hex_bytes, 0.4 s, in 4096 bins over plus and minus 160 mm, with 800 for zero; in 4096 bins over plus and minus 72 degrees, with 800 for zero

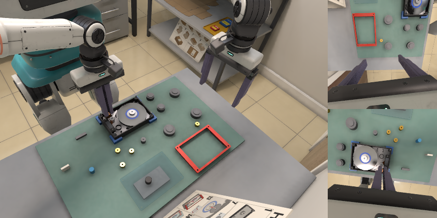R -125 573 439, 8 99 -11, -79 0 -62, 6. L 212 498 480, 0 100 0, -71 0 70, 112. Base. Camera 634, 7 78 62, 100 -9 0

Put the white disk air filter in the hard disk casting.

96FB7C79D8027817FFC8280080080080080080020F800800800
